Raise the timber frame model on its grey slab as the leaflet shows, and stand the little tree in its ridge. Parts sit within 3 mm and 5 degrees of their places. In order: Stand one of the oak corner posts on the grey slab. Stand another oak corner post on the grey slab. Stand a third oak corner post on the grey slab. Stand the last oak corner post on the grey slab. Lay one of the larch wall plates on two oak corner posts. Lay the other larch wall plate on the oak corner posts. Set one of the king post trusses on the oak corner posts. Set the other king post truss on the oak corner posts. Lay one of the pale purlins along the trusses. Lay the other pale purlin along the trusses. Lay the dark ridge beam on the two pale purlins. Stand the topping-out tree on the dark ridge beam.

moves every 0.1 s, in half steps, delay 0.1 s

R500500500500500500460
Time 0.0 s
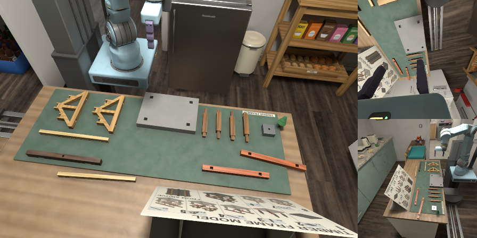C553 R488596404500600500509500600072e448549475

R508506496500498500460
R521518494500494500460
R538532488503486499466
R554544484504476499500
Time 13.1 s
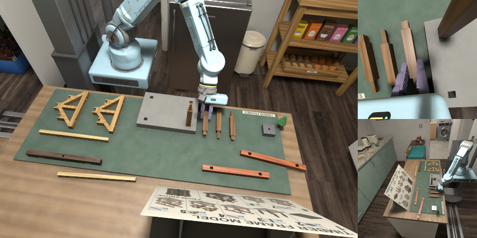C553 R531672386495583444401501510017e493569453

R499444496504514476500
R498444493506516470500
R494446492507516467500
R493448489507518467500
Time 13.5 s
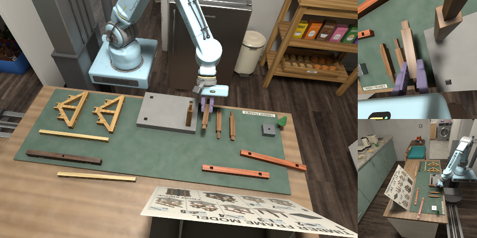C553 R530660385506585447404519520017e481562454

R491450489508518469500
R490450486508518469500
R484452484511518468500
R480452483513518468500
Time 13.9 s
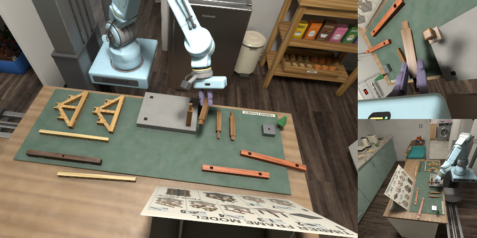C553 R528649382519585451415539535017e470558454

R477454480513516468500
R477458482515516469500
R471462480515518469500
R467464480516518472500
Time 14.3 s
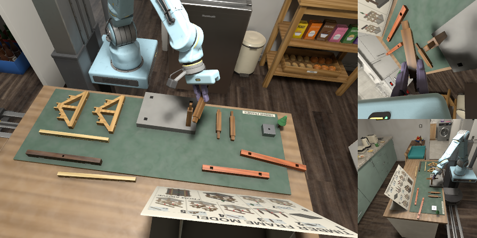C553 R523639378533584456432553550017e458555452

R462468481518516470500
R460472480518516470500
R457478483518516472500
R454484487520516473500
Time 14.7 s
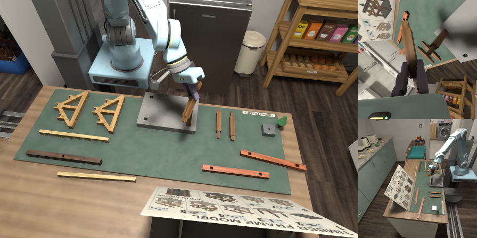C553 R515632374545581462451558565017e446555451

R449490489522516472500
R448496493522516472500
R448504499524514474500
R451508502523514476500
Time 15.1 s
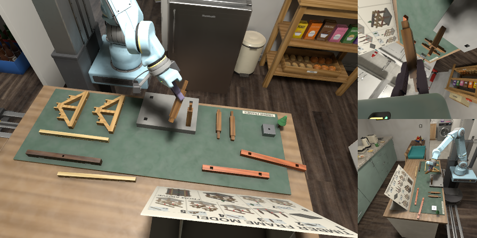C553 R504630372557576469472554579017e435555449

R452512505525514477500
R451516509525514475500
R452520511525512475500
R455524514527512477500
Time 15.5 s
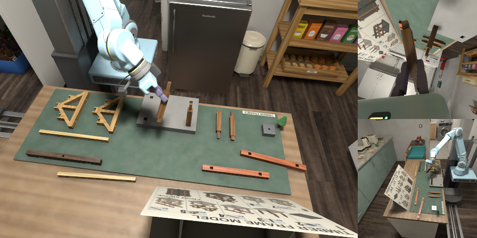C553 R495633373566571475488543589017e427557448

R458526518528512480500e449516487
R461528521530512479500e450518485
R461530521530510479500
R465532522527510482500
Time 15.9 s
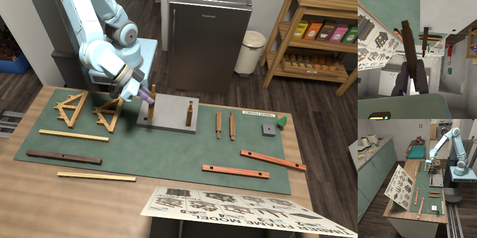C553 R485638377575563482503524597017e416560446

R466536525524508485500
R471538524521506488500
R482536515513502492500
R492528506
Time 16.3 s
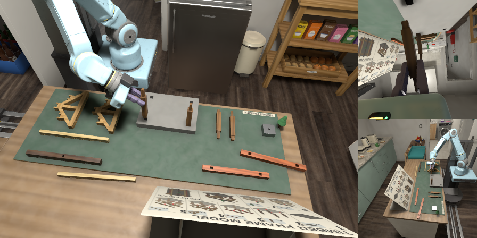C553 R478647382582556489511503599017e406566441

R497518501
R499508502
hold
R500500500
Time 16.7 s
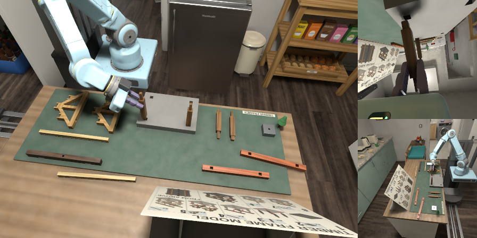C553 R477650383583555490511502599017e404567440

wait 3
R502502501502502501500
R505504504503502503500
R507506504505502504500
R506506502503500503500
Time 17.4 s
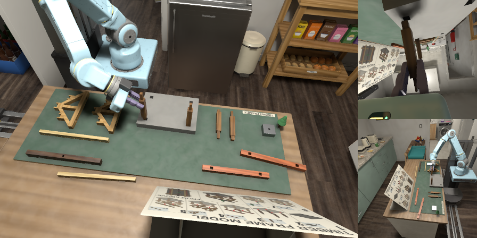C553 R478650384582557490512501599017e406566440

R502508501
R500508500
R500508500
R500508500
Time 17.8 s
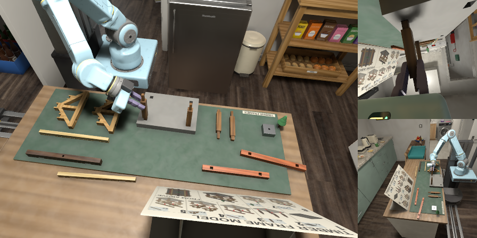C553 R478652384581558491512500599017e406567439

R500510500
R500512500
R500512500
R500512500
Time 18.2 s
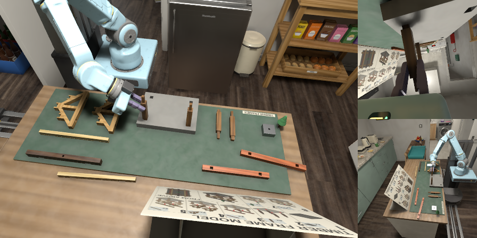C553 R478654384581558491512500599017e405569437

R500510500
R500506500
hold
hold
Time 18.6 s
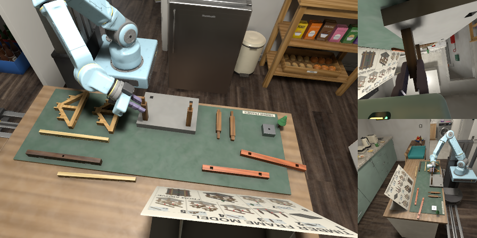C553 R478656384581557491511500599017e404569436

R500502500502500501513
hold
R501500504
R498500506
R487492508
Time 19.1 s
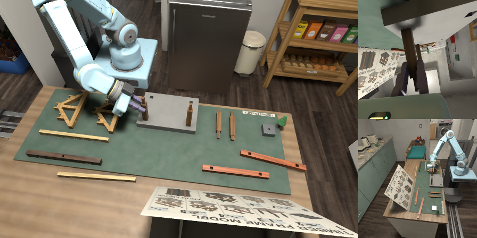C553 R478656384581557491511500599017e404569437

R475478506502502501500
R472460507508502503500
R481444506515504505500
R499434504525506508500
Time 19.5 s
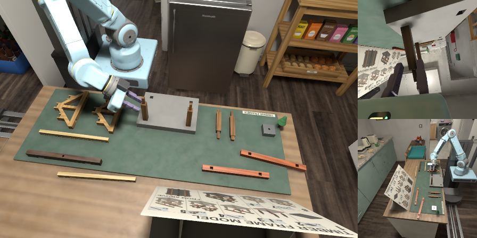C553 R473649385580559492513496599030e409563445

R516432503530508510500
R532432500534510512500
R540434501533510513500
R543438498532510513500
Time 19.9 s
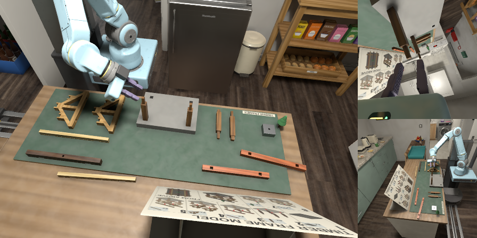C553 R478635386575566501521475594030e422556452

R547442497532512513500
R554448497533512515500
R558452498530512517500
R563458496530514517500
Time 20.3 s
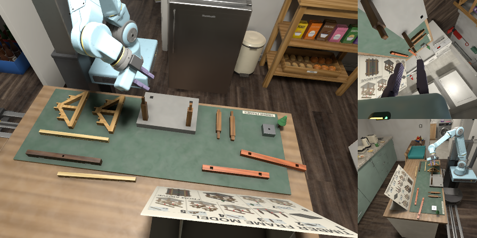C553 R488622385567573511533457584030e431555451

R565466496530516517500
R570474494530516518500
R573482495527514520500
R575492496527514520500
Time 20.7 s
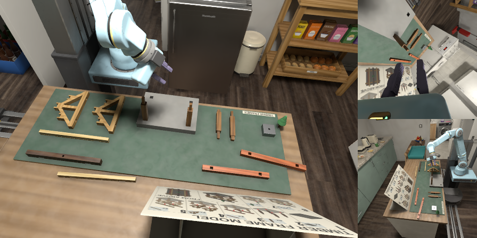C553 R503615385558579521549446568030e438558443

R573502495527516520500
R573512495525516521500
R573522495524516523500e550534447
R569532496524518523500
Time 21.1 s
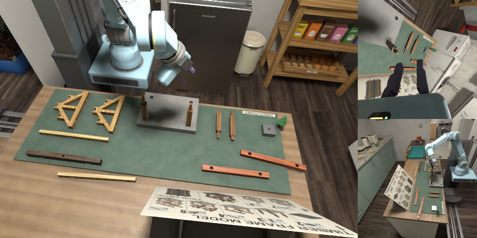C553 R517615384549582529563443553030e446562435

R565540495524518523500
R561548495521516524500
R556552496521516526500
R549556498519518525500
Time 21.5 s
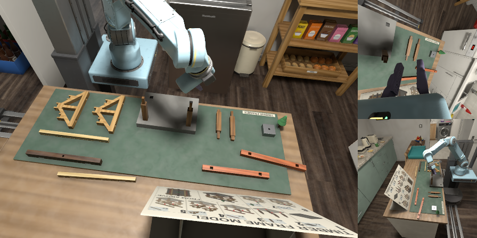C553 R532625383537584539581450532030e463574422

R545560498519518525500
R540566499518518527500
R537570498516518527500
R532570498516516529500
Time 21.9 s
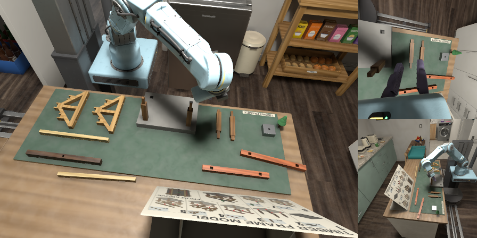C553 R542639382525585547593465514030e476585416

R528570499516516529500
R523576499513518530500
R517572499511516529500
R513572500511514525500
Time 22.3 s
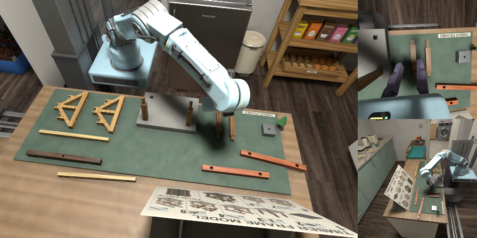C553 R548654382513584553599486498030e487598412

R509572499509512522500
R503556499506508515500
R502540501502504507500
R500520500
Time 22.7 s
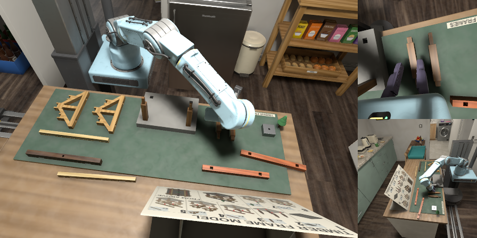C553 R549667382505582557600500491030e492607410

R500508500
hold
hold
hold
hold
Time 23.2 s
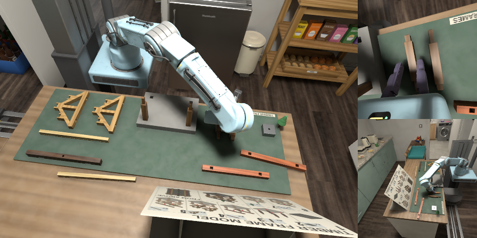C553 R549670382505582557600501490030e492608409

R498510499
R496520501501500498500
R496528501
R496526501500500500470e492508491
R496516501
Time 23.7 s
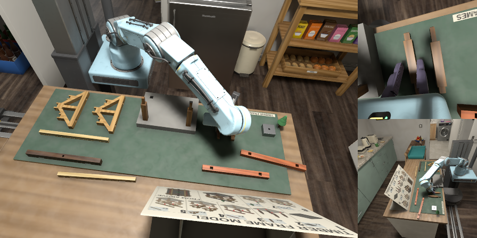C553 R548674382506582557600500490030e492609408

R494504498
R498500499
hold
hold
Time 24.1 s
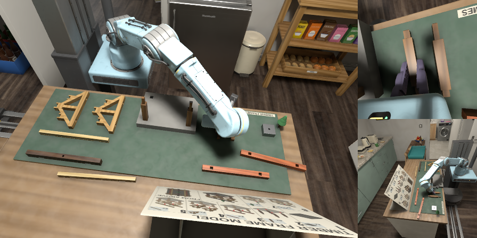C553 R548675382506582557600500490017e491609408

R500486500
R500472500498500499500
R500462500491500501500
R498462499482500502500
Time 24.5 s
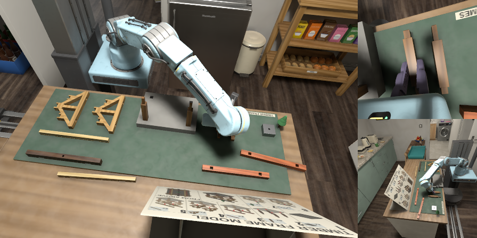C553 R548672382506583556600500490017e491605409

R496460499473500504500
R494460498467500504500
R494460500465500505500
R491460503465500505500
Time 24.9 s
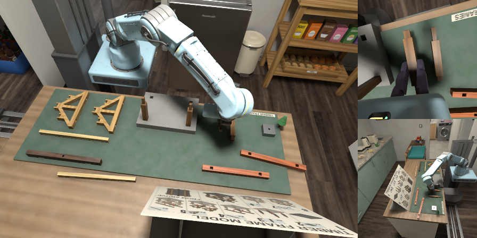C553 R547663381504593538600500490017e489592418

R487462506465500505500
R486466510465500505500
R483468513463500504500
R480468514463500504500
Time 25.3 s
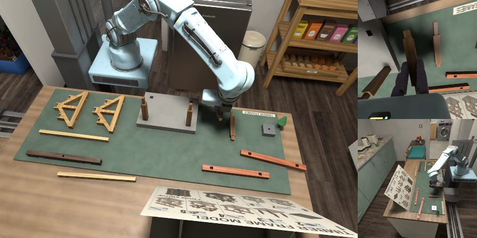C553 R545656383501599515600500490017e487581427

R477472518464500507500
R477476520464500507500
R475480523462500506500
R473484523463500504500
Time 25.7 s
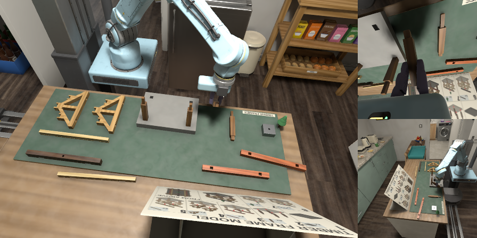C553 R540651386498599487600501490017e484569442

R473488525465500505500e484468560
R473490525465502505500e485472558
R472492526463500504500
R472494526463500504500
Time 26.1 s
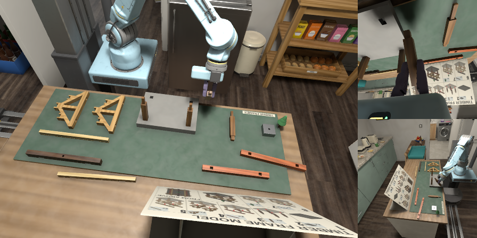C553 R533648392494590457599501490017e480560459

R473500525465502505500
R472502526465502505500
R474504527465500505500
R475510525463500504500
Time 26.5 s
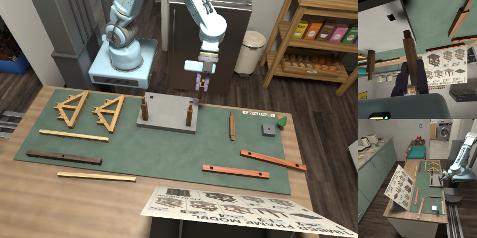C553 R526648398492575435599502490017e481557470

R477516524467500504500
R480520523473500504500
R487522513483500501500
R496524505
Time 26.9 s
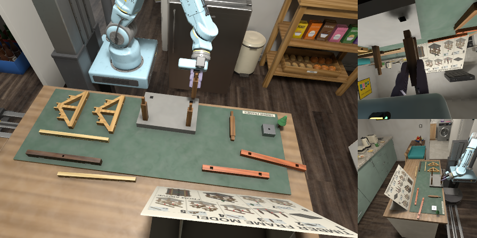C553 R521652403491559420599502490017e486559475

R498516499497502501500
hold
R500502500
hold
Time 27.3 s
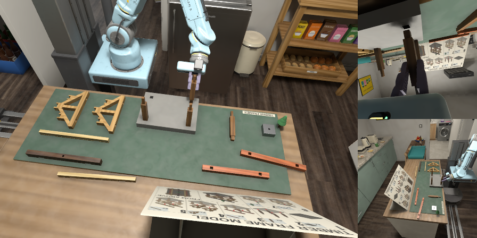C553 R521654403490557419599502489017e488560475

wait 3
R499502502
R499504502503500499500
R500506500503500497500
R498506499
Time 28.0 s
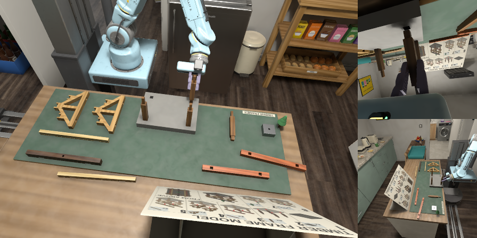C553 R521655403490558419599501489017e488560475

R500508500
R500508500
R500508500
R500510500
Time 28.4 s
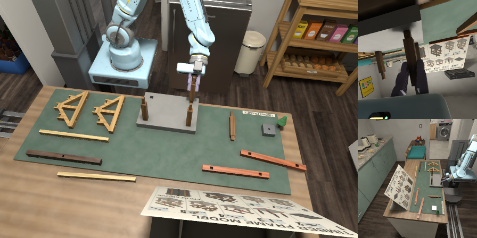C553 R521657403491559419599500489017e489561475

R500512500
R500512500
R500510500
R500510500
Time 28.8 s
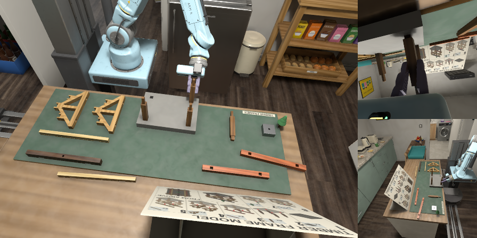C553 R521659403491559420599501489017e491562474

R500508500
hold
hold
R502502501500500500513
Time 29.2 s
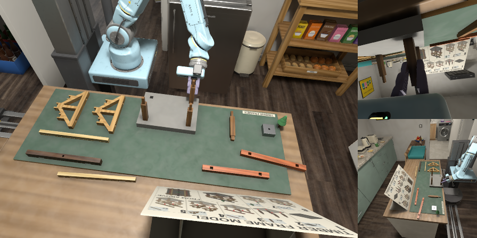C553 R521660403491559419599501489017e492562474

R502500501
R504500499
R504498501
R504492512
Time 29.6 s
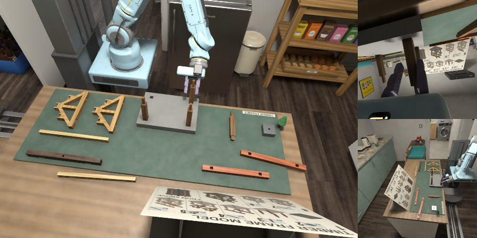C553 R522660403491558419599501489030e492563474

R509484524
R518480534504500499500
R532482536506500500500
R558492528509500499500
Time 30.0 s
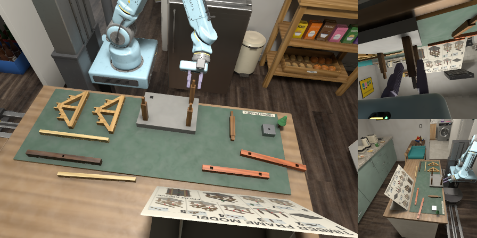C553 R525656410491560421599501489030e489561477

R585502518513498498500
R596510497517498499500
R593514474518500498500
R586520451520500496500
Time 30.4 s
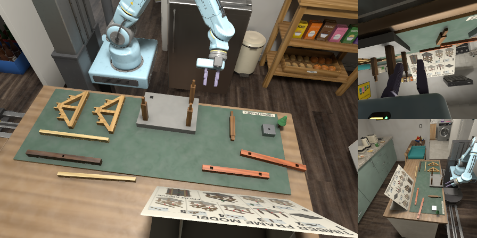C553 R543657411492568427599501490030e495564476

R572524436520498498500
R559526421518498498500
R545528416518498498500
R530528417514498496500e512542420
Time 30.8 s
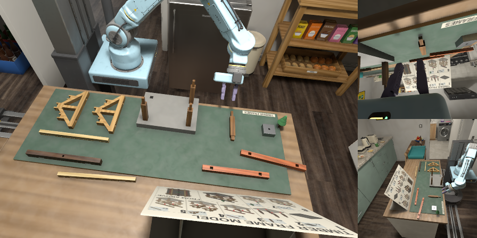C553 R558663397493578437599501490030e504573463

R518530422511500498500
R507528449
R502524475503498499500
R501514492
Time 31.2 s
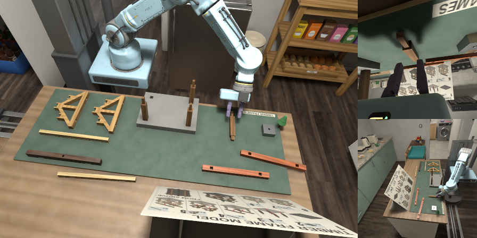C553 R562669383494582443600500491030e507583448

hold
hold
hold
hold
R498512499
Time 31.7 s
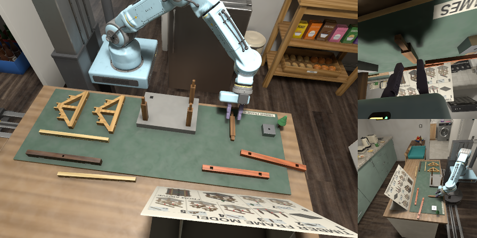C553 R562670383495582443600500491030e508583448

R497522497499502502500
R496530499
R497528501500500500470
R496516501
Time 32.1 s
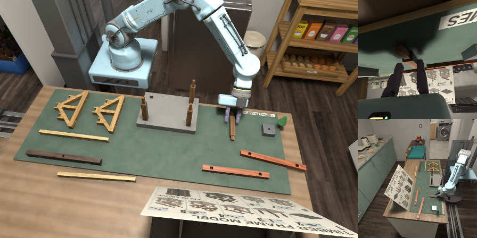C553 R561675382494582443600501490028e510585448

hold
hold
R500500500
hold
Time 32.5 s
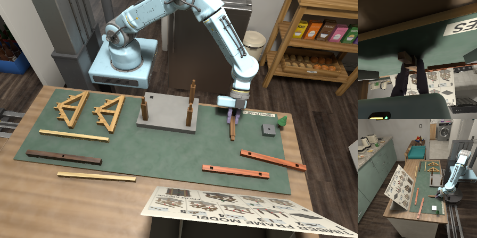C553 R561676382494582443600501490017e510586448

hold
R500484500
R498464499501502498500
R493446502501504492500
R488438504501508484500
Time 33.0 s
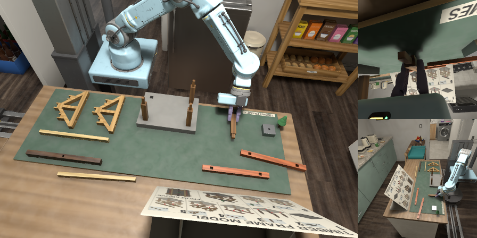C553 R560671382495582443599499489017e508584448

R481436506504512476500
R474438508506516470500
R470440509506518468500
R469440511509518467500
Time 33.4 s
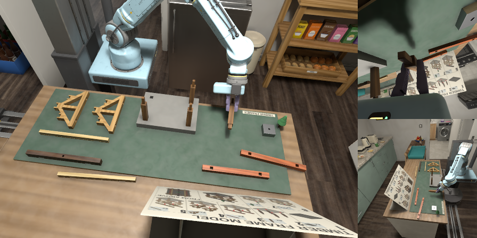C553 R556657384505584446596481479017e498573451

R465442509509518467500
R463444511511518468500
R460448512511516468500
R458450511512516470500
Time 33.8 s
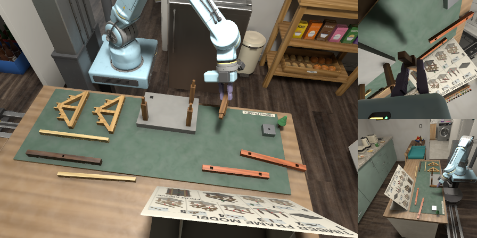C553 R548645386519585451585460464017e484563454

R456452512514516471500
R453452514515518469500
R451456515515518469500
R450460517516516472500
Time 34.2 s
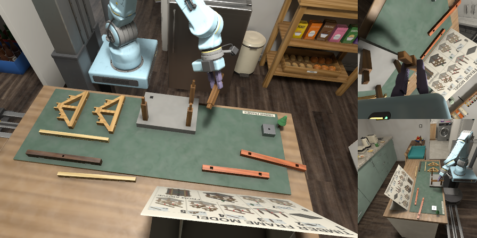C553 R538634389532584456568447449017e469556459

R446464516518516472500
R442466516518516470500
R442474516520516473500
R444480517521514475500
